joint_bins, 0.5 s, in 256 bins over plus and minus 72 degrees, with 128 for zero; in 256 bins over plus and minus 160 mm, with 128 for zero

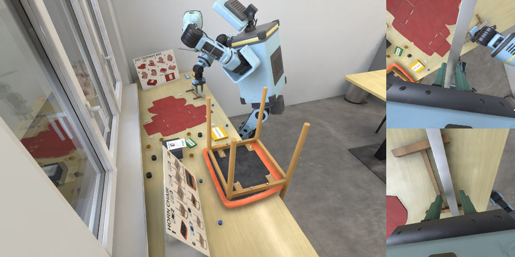R joints 104 -1 -125 71 99 -56 103, 480 10 35, 0 -1 -100, -54 -84 1, 42. L joints 151 39 -103 109 126 -94 67, 388 165 465, 0 0 -100, 0 -100 0, 21. Torso joints 471. Base. Camera -406 1441 945, 45 -64 -62, -85 -53 -6

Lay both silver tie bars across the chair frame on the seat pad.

126 128 127 127 126 130 129 4 128 128 128 128 128 128 128 0 128 128 128 128
